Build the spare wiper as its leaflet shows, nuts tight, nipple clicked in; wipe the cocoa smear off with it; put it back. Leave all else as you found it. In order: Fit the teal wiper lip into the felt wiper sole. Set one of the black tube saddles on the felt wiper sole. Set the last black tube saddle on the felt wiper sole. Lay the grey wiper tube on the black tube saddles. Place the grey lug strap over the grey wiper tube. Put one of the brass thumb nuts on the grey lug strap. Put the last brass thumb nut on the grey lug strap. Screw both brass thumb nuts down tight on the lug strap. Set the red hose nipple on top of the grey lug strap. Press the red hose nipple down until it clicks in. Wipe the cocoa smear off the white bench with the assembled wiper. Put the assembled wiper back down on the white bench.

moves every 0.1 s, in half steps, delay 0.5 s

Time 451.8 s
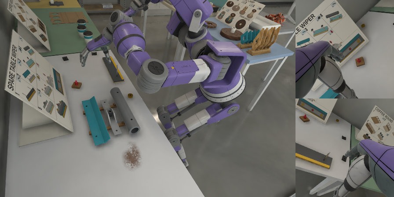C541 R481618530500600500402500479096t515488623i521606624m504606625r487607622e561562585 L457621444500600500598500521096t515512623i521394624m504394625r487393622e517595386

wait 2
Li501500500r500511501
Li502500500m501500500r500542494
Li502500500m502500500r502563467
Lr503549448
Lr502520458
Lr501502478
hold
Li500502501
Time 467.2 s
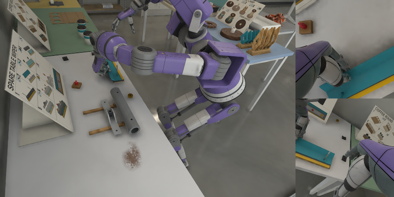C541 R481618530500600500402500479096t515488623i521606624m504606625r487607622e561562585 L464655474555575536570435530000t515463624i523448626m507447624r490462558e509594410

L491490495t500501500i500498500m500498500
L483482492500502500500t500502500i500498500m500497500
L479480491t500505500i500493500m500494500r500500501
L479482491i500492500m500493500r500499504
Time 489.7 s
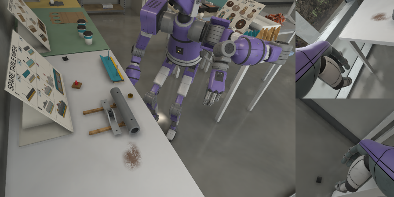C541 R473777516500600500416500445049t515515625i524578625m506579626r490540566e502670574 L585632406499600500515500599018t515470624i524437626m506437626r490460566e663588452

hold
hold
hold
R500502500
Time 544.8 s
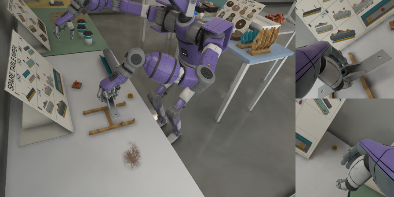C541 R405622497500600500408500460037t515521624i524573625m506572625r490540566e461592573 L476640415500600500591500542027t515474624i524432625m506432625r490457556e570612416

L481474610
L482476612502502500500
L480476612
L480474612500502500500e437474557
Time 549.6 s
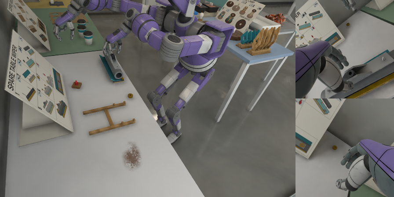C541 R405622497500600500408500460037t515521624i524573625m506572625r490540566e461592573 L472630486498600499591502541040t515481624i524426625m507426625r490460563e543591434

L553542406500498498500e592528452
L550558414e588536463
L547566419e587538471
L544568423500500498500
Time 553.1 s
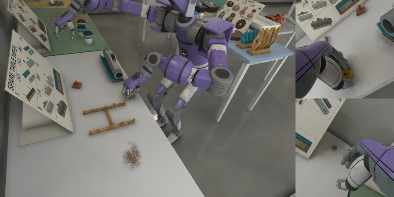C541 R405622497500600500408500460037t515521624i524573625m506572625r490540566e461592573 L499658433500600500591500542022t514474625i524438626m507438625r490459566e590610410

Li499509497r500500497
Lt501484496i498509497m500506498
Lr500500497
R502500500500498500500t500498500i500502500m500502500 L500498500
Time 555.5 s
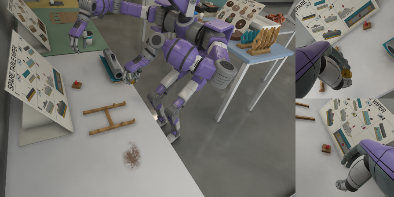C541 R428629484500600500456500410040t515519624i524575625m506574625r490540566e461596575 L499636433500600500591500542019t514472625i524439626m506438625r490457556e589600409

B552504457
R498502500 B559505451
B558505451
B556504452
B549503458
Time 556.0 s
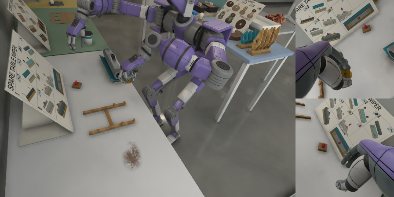C541 R420628486500600500452500413040t515519624i524575625m506574625r490540566e456596575 L489636432500600500593500537019t514472625i524439626m506438625r490457556e573600402

B538503467
B523502480
B510501491
hold
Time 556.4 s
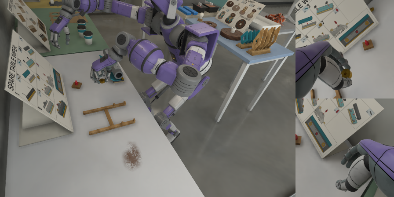C541 R396629493500600500439500420040t515519624i524575625m506574625r490540566e445596576 L456636429500600500597500524019t514472625i524439626m506438625r490457556e535600388

hold
hold
hold
hold
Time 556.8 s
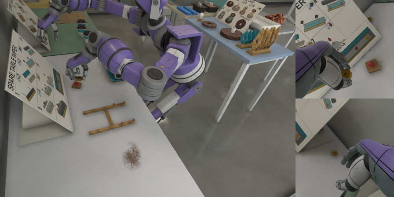C541 R382629500500600500433500426040t515519624i524575625m506574625r490540566e440596578 L437636431500600500599500515019t514472625i524439626m506438625r490457556e516600383

hold
hold
R492508485
R479518469
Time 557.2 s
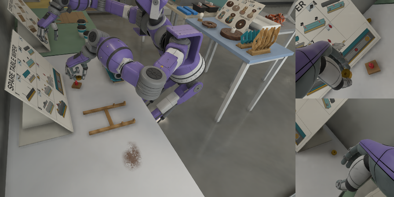C541 R383629500500600500433500426040t515519624i524575625m506574625r490540566e440596578 L438636431500600500599500515019t514472625i524439626m506438625r490457556e517600383

R468532448
R458540435
R455542426
R452546422
R453546426
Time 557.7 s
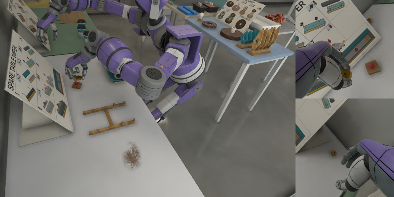C541 R381630497500600500433500426040t515519624i524575625m506574625r490540566e438597575 L437636431500600500599500515019t514472625i524439626m506438625r490457556e516600383

R458544433500502502500 Lt502489497i498508497
R474538457e496508446
R489534479
R495520495
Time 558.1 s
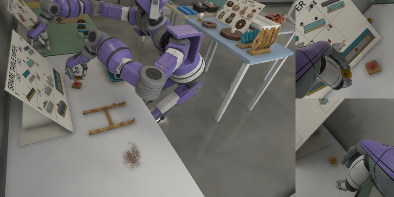C541 R371639482501600500433500426041t515519624i524575625m506574625r490540566e433600558 L437636431500600500599500515019t514472625i524439626m506438625r490457556e516600383

hold
R500500500
hold
R500502500
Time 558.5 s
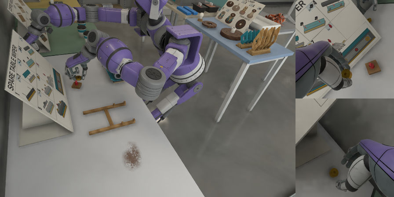C541 R365648472501600500432500426041t515519624i524575625m506574625r490540566e431603544 L437636431500600500599500515019t514473625i523439625m506438625r490457556e516600383

R501512492
R502524486
R502532486
R501536490
R499532496
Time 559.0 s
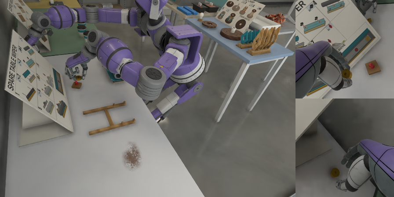C541 R365649472500600500432500426041t515519624i524575625m506574625r490540566e431603544 L437636431500600500599500515019t514473625i523439625m506439625r490457556e516600383

R500526498
R500514500
R500504500
hold
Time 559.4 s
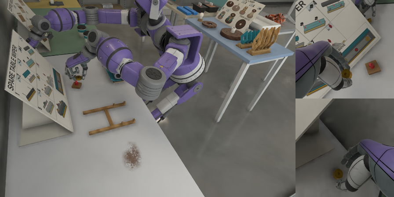C541 R365654469500600500432500426041t515519624i524575625m506574625r490540566e431607542 L437636431500600500599500515019t514473625i523439625m506439625r490457556e516600383

hold
Rt500505500i500496500m500495500
hold
Ri500496500m500495500
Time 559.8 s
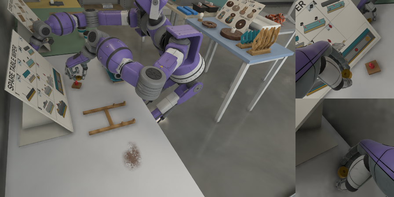C541 R365659469500600500432500426040t515519624i524575625m506574625r490540566e431608541 L437636431500600500599500515019t514473625i523439625m506439625r490457556e516600383

Rt500504500i500496500m500495500
Ri500496500m500495500
Rt500504500i500496500m500495500
Rt500504500i500496500m500495500
Rt500504500i500496500m500495500
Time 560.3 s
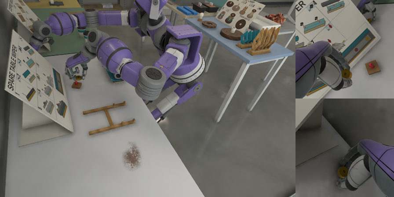C541 R365659469500600500432500426032t515523624i524571625m506569625r490540566e431608542 L437636431500600500599500515019t514473625i523439625m506439625r490457556e516600383

Rt499500500i500496500m501500500
Ri500496501m500501500
Rt500502499i500501500m500498499
Rt501508498i499499499m500495498
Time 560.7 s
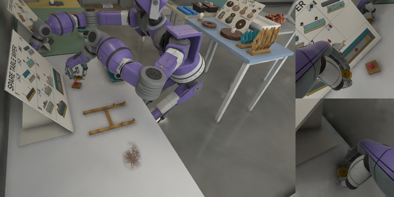C541 R365659469500600500432500426023t515526624i524566625m506563625r490540566e431608542 L437636431500600500599500515019t514473625i523439625m506439625r490457556e516600383

Rt501513497i499496498m500493498r500500497
R500502500
Rr500500497
Rr500500497
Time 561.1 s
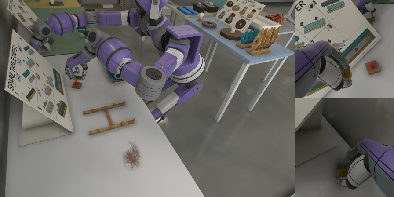C541 R365659469500600500432500426022t515526624i524563626m506563626r490540566e431608542 L437636431500600500599500515019t514473625i523439625m506439625r490457556e516600383

Rt501512497i499495498
Rt501514496i499494498m499493497r500500497
Rr500501497
R500490500
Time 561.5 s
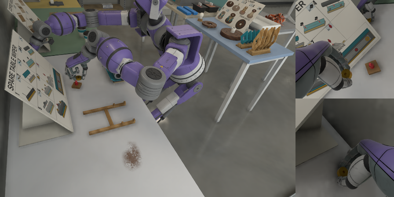C541 R365659469500600500432500426020t515528624i523563625m507562625r490540563e431608542 L437636431500600500599500515019t514473625i523439625m506439625r490457556e516600383

R502470502500498500500r500501498
R518454514500496500500r500501498
R545456532500492500500
R568466549500490500500e509484594
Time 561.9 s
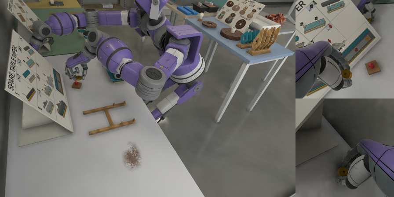C541 R365659469500600500432500426019t516528624i523562625m506562625r490540559e431608542 L437636431500600500599500515019t514473625i523439625m506439625r490457556e516600383

R585480561500490500500r500501499e517486607
R592492564500490498500e525492602
R592496566500488498500e532498596
R588496562500488498500e537496588 Lt501488498i499507498
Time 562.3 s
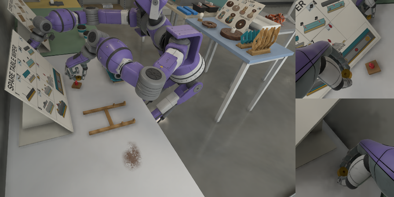C541 R370651472500600500435500424019t516528624i523562625m506562625r490542556e431605549 L437636431500600500599500515019t514473625i523439625m506439625r490457556e516600383

R585498561502490498500e540494581
R574496550502492498500
R554498537499492496500
R533498521
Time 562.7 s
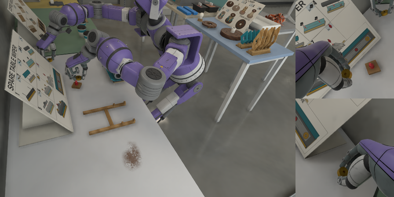C541 R388648485499600500441499419019t516528624i523562625m506562625r490543555e437603571 L437636431500600500599500515019t514473625i523439625m506439625r490457556e516600383

R513500508
R502500502502500500500
hold
R500500500
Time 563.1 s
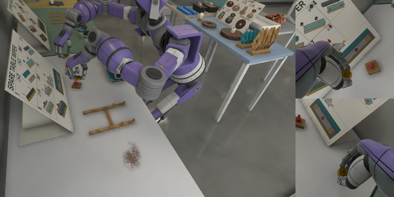C541 R404648496499600500446499416019t516528624i523562625m506562625r490543555e445603586 L437636431500600500599500515019t514473625i524439626m506438625r490457556e516600383

R500498500 L500496500
R500490500e502500500 L500490500e498504502
R500480500t500514497m500492497e502498498 L500480500e499506504
R500472500e504490497 L500472500e499498506
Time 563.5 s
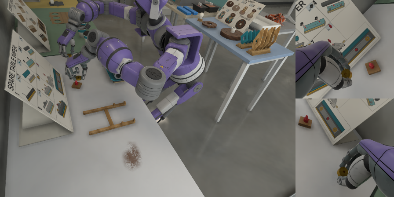C541 R406647497500600500447500415019t516528624i523562625m506562625r490543555e446603587 L437636431500600500599500515019t514473625i524439626m506438625r490457556e516600383

R500464500e504482497 L500466500e499488508
R500456500e504474497 L500456500e499478508
R500448500e503472495 L500448500e499474508
R500444500e503470495 L500444500e499470508
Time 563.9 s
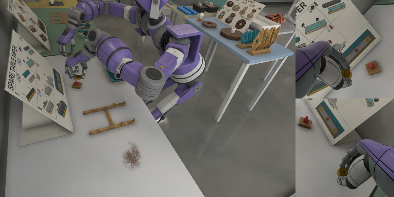C541 R406645497500600500447500415019t515528624i523562625m506562625r490543555e446602587 L437634431500600500599500515019t514473625i524439626m506438625r490457556e516601384

R500448500e503468495 L500448500498500502500e499468508
R500454500e504468497 L500454500e501468506
R500458500e504468497 L500458502500500500500e501468506
R500454500498500502500e504466497 L500456500e499466506
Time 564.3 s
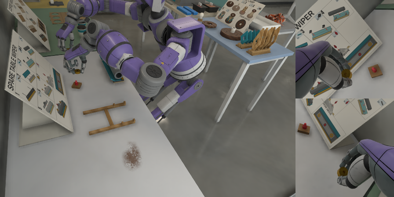C541 R406636497500600500447500415019t515528624i523562625m506562625r490543555e446597586 L437624431500600500599500515019t514473625i524439626m506438625r490457556e516597386

R498460500e504468497 L500462500e501470506
R500460500e503468495 L500460500e503468506
R500454500e503462495 L500454500e503462506
R500454500e503462495 L500452500e503462506
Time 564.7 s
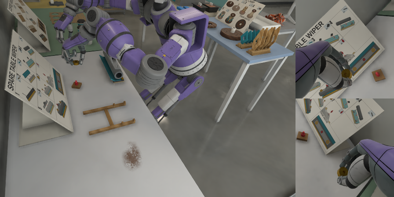C541 R406625497500600500447500415019t515528624i523562625m506562625r490543555e447590585 L437613431499600500599501515019t514473625i524439626m506438625r490457556e516589387

R500454500e503462493 L500452500e501464508
R500454500e503462495 L500454500e503462508
R500456500e503460495 L500456500e505460507
R500456500e505460495 L500456500498500502500e505460507
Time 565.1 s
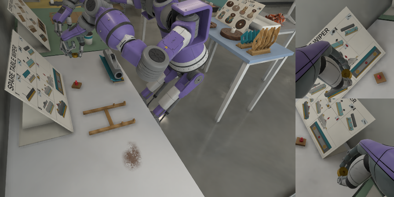C541 R405615497499600500447499415019t515528624i523562625m506562625r490543555e448583584 L437604431499600500599501515019t514473625i524439626m506438625r490457556e516582389

R500456500e505462495 L500458500e507462507
R500454500e507462495 L500456502e505460509
R500456500e507460495 L500454502e506460511
R500458500e510460497 L500458500e508460511
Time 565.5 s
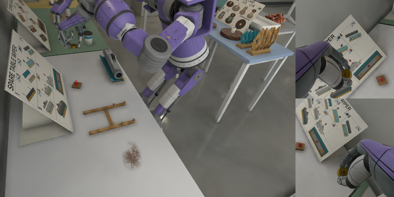C541 R405605497499600499447499415019t515528624i523562625m506562625r490543555e449574584 L437594431499600500599501515019t514473625i524439626m506438625r490457556e517573390

R502460500e511460494 L502460500e510460511
R500460500500500502500e511462494 L502460500t501488497m500503500e512460514
R500458500e513462492 L500458500e510460517
R500464500e515464490 L500464500e511464519
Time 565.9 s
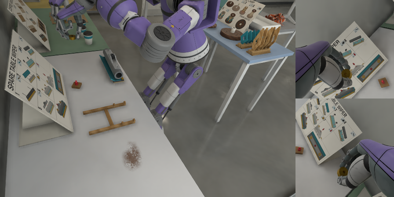C541 R405595497499600500447499415019t515528624i523562625m506562625r490543555e450566582 L437584431498600499599502515019t514473625i524439626m506438625r490457556e518565392

R500472500500500498500e517466490 L500472500m500504498e515466520
R502484500e517474490 L500486500502500498500e515474522
R500494500502500498500e513490490 Le508490517
R500508500e505506491 L500506500
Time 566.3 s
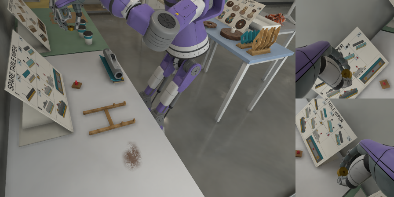C541 R405586497498600499447498415019t515528624i523562625m506562625r490543555e453557581 L438575431498600499599502515019t514472625i524439626m506438626r490457556e520556395

L500506498
L500494498500500500500
L500492500
hold
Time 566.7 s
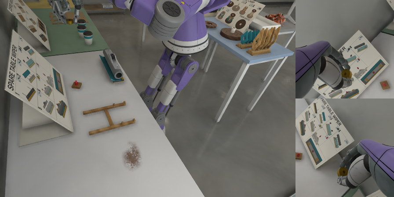C541 R406582497499600500447499415019t515528624i523562625m506562625r490543555e456552579 L437571431499600500599501515019t514472625i524439626m506438625r490457556e523551400

R502498500500496500500
R510504503500484500500
R521514505500470500500
R532524510500452500500
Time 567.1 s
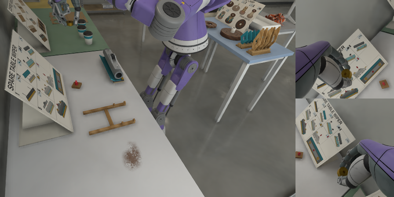C541 R406584497500600500447500415019t515528624i523562625m506562625r490543555e456553578 L437572431500600500599500515019t514472625i524439626m506438625r490457556e523551400

R540532512500440500500
R544534512500436500500
R546536512500432500500
R546534512500432500500
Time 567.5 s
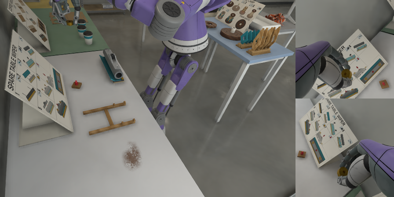C541 R408585497500600500457500410019t515528624i523562625m506562625r490543555e457554579 L437572431500600500599500515019t514472625i524439626m506438625r490457556e523551400

R544534512500432498500
R544536512500432498500
R546538512500432500500
R546536512500430500500
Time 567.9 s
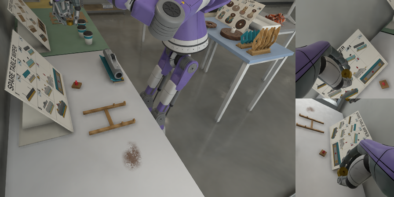C541 R417593500499600500504500400019t515528624i523562625m506562625r490543555e458557580 L437572431500600500599500515019t514472625i524439626m506438625r490457556e523551400

R544534512500432500500
R546536512502432500500e494508475
R546536512502434500500e494506475
R546536512500432500500e496510474 Lt503489497m500505498
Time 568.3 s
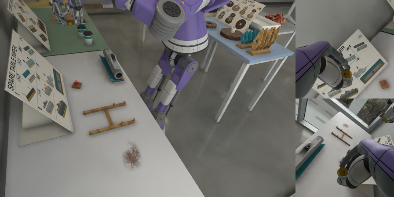C541 R427601502500600500552500414019t515528624i523562625m506562625r490543555e458561577 L437572431500600500599500515019t514472625i524439626m506438625r490457556e523551400

R544536512500432500500e498514474
R546538512502430500500e496510474
R544536512502432500500e493498479
R546534510500432500500e489488481
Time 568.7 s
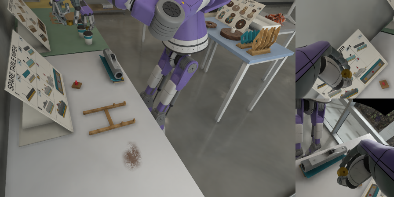C541 R437609505500600500587500451019t515528624i523562625m506562625r490543555e457563572 L437572431500600500599500515019t514472625i524439626m506438625r490457556e523551400

R546536512500432500500e490486483
R544536512500434500500e491486481
R544536512500434500500e491484477
R544534512500434500500e491488477
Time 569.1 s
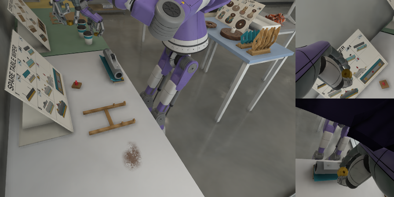C541 R447617507500600500600500500019t515528624i523562625m506562625r490543555e456565567 L437572431500600500599500515019t515473625i524439626m506438625r490457556e523551400

R542534512502440500500e493494477
R529532508500458500500e495494479
R517526504500474500500e498498484 Lt500489497
R508516503
